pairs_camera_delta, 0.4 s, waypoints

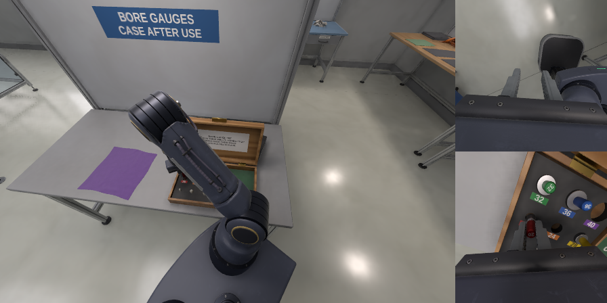R -226 116 822, 0 62 78, 93 -29 22, 15. L -438 419 223, 0 62 78, 63 -60 48, 36. Base. Head -51 51. Camera 790, 0 -62 -78

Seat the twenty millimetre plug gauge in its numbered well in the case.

R: position x=+0 y=+6 z=+7 rotation rx=+0.0 ry=+0.0 rz=+0.0 grip=-15 | L: position x=+0 y=+0 z=+0 | base forward=+0 left=+0 turn_left=+0.0
